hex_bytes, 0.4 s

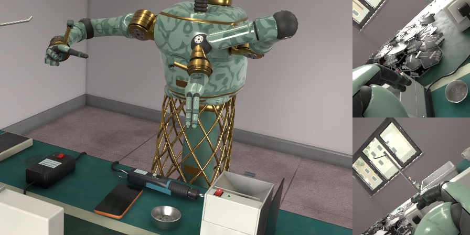R -260 320 1285, 77 2 -63, -63 -1 -77, 81, tips 13 -10 103, 18 89 104, 3 90 105. L 71 406 1112, -1 99 -10, 2 10 99, 81, tips 13 10 103, 18 -89 104, 3 -89 105. Camera 628, 3 34 94, 100 -9 0

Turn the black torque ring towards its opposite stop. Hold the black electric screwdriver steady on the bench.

8008008008008008000008008008008008008008008008007977B98147526B4B70000800800800800800800800800800
